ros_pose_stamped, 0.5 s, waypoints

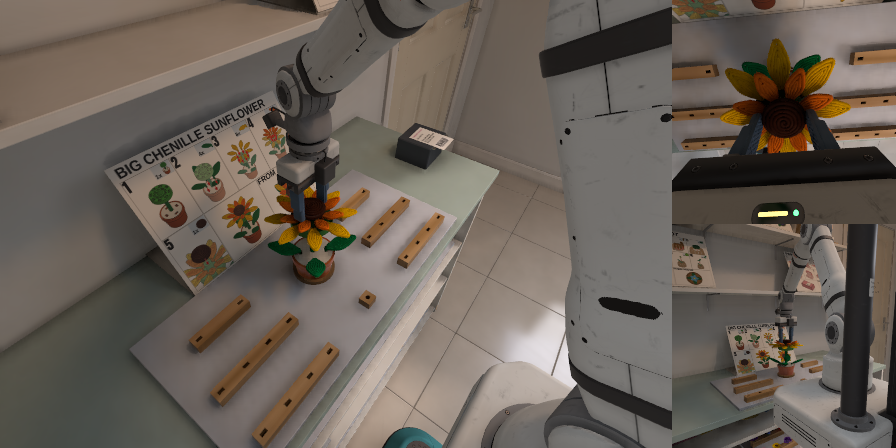R 555 -129 204, 1 0 -100, 4 -100 0, 55. Base. Camera 218 222 644, 43 -55 -71, -78 -63 2
pose: {position: {x: 0.5546, y: -0.1288, z: 0.2040}, orientation: {x: -1.000, y: -0.018, z: -0.003, w: 0.001}}
gripper: {position: 0.0545}
base: {forward: 0.0000, left: 0.0000, turn_left: 0.000}

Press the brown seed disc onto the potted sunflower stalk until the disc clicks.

pose: {position: {x: 0.5538, y: -0.1286, z: 0.2037}, orientation: {x: -1.000, y: -0.015, z: -0.005, w: -0.001}}
gripper: {position: 0.0695}
base: {forward: 0.0003, left: 0.0000, turn_left: 0.000}
